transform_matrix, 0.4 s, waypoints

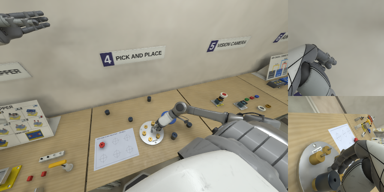R 375 -322 73, 30 6 -95, -7 100 4, 48, tips 13 19 134, 26 83 136, 7 83 135, -11 44 70. L 694 76 713, -6 -99 9, -100 7 1, 104, tips 9 10 133, 25 -112 135, 7 -113 135, -11 -113 131. Camera 126 -41 761, 61 -35 -71, -49 -87 0
right matrix: -0.950 -0.073 0.303 0.375 -0.059 0.997 0.056 -0.322 -0.306 0.035 -0.952 0.073; gripper: 0.048; thumb: 0.013 0.019 0.134; index: 0.026 0.083 0.136; middle: 0.007 0.083 0.135; ring: -0.011 0.044 0.070
left matrix: 0.018 -0.998 -0.064 0.694 0.090 0.065 -0.994 0.076 0.996 0.012 0.091 0.713; gripper: 0.104; thumb: 0.009 0.010 0.133; index: 0.025 -0.112 0.135; middle: 0.007 -0.113 0.135; ring: -0.011 -0.113 0.131

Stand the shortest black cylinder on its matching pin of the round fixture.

right matrix: -0.951 -0.065 0.302 0.378 -0.051 0.997 0.053 -0.320 -0.305 0.035 -0.952 0.119; gripper: 0.054; thumb: 0.013 0.016 0.134; index: 0.026 0.086 0.136; middle: 0.007 0.086 0.135; ring: -0.011 0.044 0.071
left matrix: 0.017 -0.998 -0.064 0.694 0.090 0.065 -0.994 0.076 0.996 0.011 0.091 0.713
